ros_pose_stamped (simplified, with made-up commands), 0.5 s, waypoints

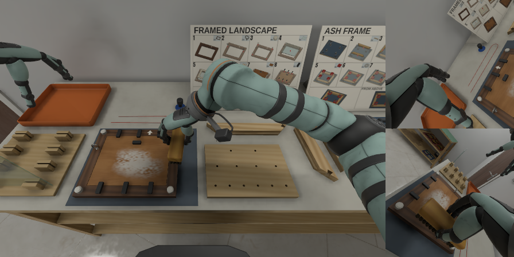R 404 42 978, 0 3 -100, 9 100 3, 31, tips 12 17 105, 17 60 105, 3 61 105. L 460 317 1102, 0 0 -100, -95 30 0, 81, tips 13 10 103, 18 -89 104, 3 -89 105. Base. Head 0 41. Camera 161 2 1329, 63 0 -78, 0 -100 0
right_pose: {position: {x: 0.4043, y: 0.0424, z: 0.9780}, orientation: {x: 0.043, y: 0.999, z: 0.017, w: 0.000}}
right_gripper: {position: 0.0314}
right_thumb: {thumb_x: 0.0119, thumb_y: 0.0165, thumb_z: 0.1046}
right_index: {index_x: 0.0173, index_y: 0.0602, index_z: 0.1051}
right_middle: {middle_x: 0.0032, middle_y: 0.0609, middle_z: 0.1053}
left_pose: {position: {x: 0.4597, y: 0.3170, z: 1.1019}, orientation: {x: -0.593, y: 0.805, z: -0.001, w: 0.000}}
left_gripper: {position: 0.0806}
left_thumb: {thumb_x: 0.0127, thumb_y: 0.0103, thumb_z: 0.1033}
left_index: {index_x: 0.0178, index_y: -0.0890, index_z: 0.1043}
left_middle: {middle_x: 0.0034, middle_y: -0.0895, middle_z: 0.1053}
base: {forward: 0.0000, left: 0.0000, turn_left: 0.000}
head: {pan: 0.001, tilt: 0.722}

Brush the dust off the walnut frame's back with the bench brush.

right_pose: {position: {x: 0.4001, y: 0.1003, z: 0.9296}, orientation: {x: -0.002, y: 1.000, z: 0.021, w: 0.001}}
right_gripper: {position: 0.0163}
right_thumb: {thumb_x: 0.0126, thumb_y: 0.0244, thumb_z: 0.1026}
right_index: {index_x: 0.0174, index_y: 0.0541, index_z: 0.1034}
right_middle: {middle_x: 0.0042, middle_y: 0.0579, middle_z: 0.1043}
left_pose: {position: {x: 0.4596, y: 0.3169, z: 1.1020}, orientation: {x: -0.593, y: 0.805, z: -0.001, w: 0.000}}
